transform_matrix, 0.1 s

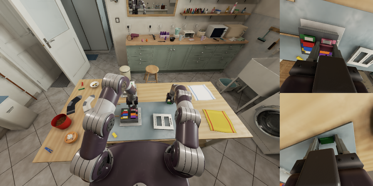R 584 -339 28, 1 1 -100, -21 -98 -1, 56. L 477 46 123, -1 1 -100, 1 -100 -1, 44. Base. Camera 22 -4 854, 65 -2 -76, -3 -100 0
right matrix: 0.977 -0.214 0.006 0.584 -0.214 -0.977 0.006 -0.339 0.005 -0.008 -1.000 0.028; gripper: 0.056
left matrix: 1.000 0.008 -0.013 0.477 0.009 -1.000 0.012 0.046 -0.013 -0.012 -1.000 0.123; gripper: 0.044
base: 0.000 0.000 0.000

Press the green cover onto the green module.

right matrix: 0.977 -0.215 0.006 0.585 -0.215 -0.977 0.006 -0.339 0.005 -0.008 -1.000 0.026
left matrix: 1.000 0.003 -0.007 0.480 0.003 -1.000 0.010 0.045 -0.007 -0.010 -1.000 0.113; gripper: 0.033
